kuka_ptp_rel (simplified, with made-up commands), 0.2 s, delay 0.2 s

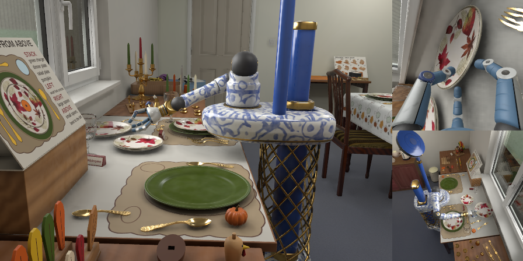R joints 97 102 63 103 -165 -2 -124, 571 -244 40, 90 22 -37, -36 -9 -93, 53, tips 0 -14 147, 39 23 147, -39 23 147. Torso joints 557. Base. Camera 260 1462 457, -1 -97 -25, -100 0 2

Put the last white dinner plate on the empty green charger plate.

PTP_REL {A1 -1.87, A2 -0.13, A3 0.73, A4 -1.04, A5 0.52, A6 0.57, A7 0.42}
GRIP(53.4)
